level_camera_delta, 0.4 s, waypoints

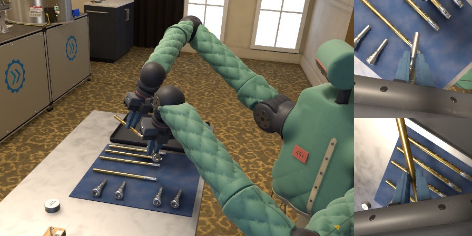R -131 555 1126, -35 94 2, 80 29 53, 12. L -41 555 954, -20 94 29, 93 9 35, 12. Camera 679, 3 42 91, 100 -6 0

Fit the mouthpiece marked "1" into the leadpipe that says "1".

R500500500500500500488 L506484526500476497488
